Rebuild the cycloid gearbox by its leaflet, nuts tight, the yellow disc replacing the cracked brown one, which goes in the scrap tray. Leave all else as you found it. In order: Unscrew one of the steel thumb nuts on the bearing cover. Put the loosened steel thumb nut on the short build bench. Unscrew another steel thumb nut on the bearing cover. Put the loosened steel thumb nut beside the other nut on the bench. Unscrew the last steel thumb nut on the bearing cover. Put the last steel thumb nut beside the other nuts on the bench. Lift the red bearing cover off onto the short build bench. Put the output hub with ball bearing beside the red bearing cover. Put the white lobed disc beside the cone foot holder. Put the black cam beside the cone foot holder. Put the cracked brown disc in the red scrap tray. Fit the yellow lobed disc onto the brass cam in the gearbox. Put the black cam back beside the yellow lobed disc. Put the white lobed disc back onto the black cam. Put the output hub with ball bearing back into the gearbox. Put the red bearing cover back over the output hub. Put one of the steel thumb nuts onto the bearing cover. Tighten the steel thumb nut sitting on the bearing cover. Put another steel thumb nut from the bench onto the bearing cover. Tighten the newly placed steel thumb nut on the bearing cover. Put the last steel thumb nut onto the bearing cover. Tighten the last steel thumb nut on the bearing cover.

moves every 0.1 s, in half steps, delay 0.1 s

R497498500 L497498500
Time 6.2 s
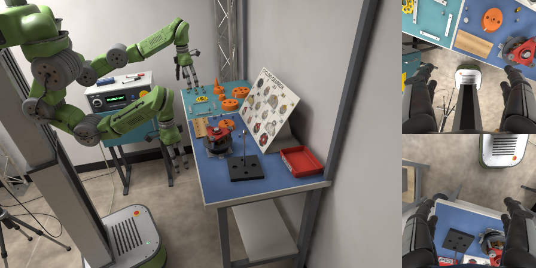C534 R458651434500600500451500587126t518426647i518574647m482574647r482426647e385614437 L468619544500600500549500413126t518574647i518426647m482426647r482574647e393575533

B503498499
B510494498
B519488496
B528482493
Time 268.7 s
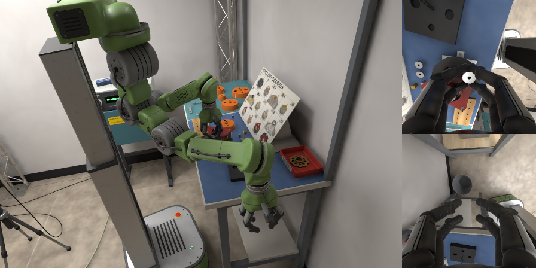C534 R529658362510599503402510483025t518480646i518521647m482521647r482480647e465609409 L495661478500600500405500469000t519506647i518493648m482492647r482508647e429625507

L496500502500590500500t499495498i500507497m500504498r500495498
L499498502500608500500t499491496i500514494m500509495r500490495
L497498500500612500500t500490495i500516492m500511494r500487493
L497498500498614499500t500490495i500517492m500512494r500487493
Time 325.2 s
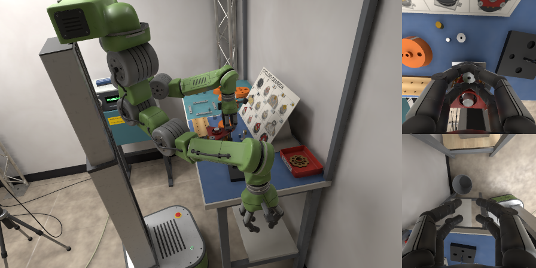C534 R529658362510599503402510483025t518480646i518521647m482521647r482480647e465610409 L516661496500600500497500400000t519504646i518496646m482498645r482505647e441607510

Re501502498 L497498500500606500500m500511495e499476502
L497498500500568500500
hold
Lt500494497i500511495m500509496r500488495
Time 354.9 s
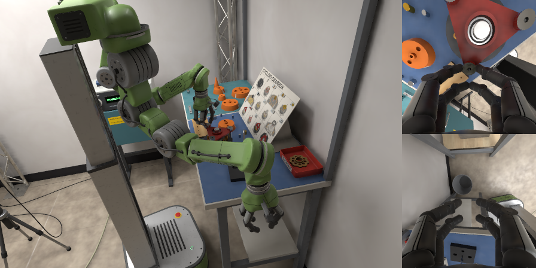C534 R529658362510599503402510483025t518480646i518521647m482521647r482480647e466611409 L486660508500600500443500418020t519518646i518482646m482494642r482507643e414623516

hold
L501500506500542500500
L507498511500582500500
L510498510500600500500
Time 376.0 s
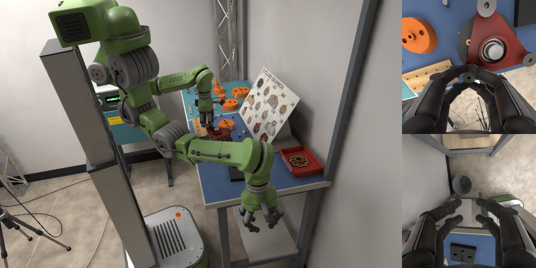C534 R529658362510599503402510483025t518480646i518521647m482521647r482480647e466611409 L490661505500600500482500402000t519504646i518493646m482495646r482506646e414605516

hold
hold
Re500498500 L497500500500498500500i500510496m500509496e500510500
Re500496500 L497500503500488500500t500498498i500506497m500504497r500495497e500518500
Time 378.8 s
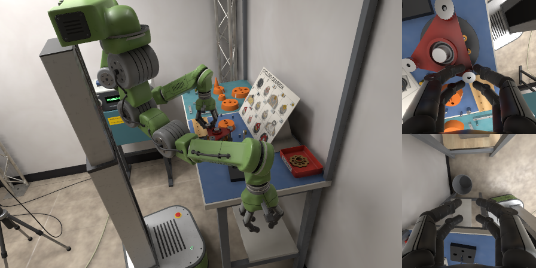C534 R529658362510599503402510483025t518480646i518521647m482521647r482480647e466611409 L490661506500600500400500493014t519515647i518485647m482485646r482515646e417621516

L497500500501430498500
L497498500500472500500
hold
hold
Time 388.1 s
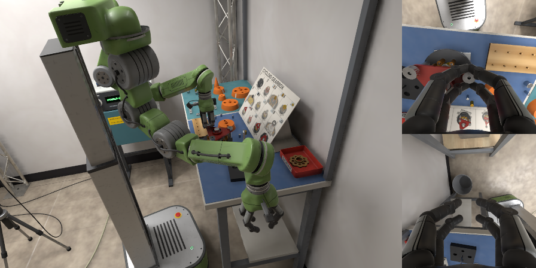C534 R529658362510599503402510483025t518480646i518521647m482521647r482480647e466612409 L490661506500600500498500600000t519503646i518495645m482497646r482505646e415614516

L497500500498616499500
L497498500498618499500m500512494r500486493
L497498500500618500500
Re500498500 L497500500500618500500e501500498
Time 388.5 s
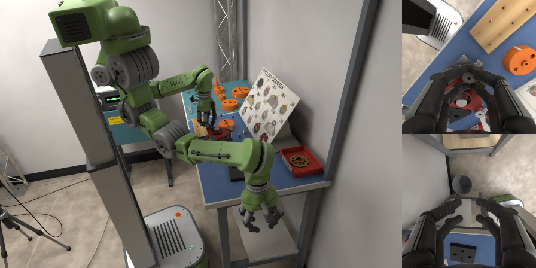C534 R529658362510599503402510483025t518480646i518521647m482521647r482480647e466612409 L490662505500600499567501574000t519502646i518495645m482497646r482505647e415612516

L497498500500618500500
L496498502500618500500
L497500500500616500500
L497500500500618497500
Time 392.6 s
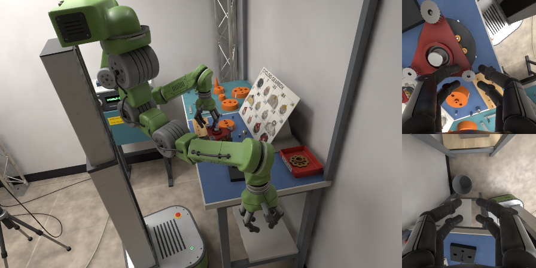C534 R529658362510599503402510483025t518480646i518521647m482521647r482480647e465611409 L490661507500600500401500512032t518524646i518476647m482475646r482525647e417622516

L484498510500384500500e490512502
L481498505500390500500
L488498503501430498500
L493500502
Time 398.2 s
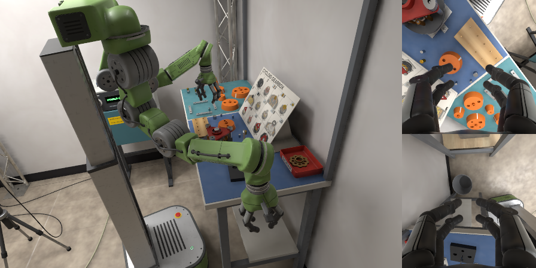C534 R529658362510599503402510483025t518480646i518521647m482521647r482480647e465611409 L493645545500600500419500558060t518538647i518462647m482462647r482538647e423606524

hold
hold
hold
hold
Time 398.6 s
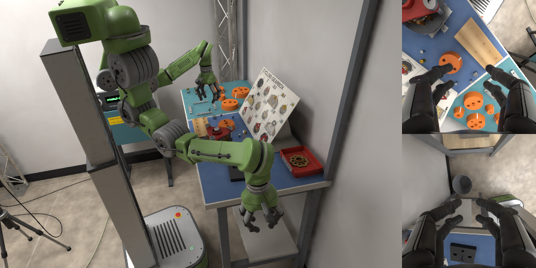C534 R529658362510599503402510483025t518480646i518521647m482521647r482480647e465611409 L493645545500600500419500558060t518538647i518462647m482462647r482538647e423606524

hold
hold
hold
hold
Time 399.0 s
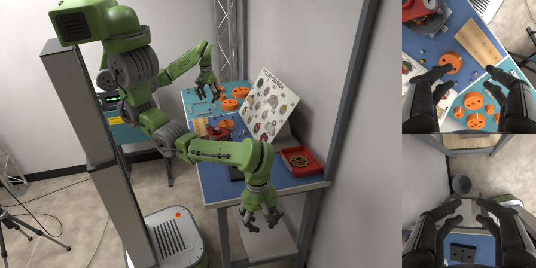C534 R529658362510599503402510483025t518480646i518521647m482521647r482480647e465611409 L493645545500600500419500558060t518538647i518462647m482462647r482538647e423606524

done
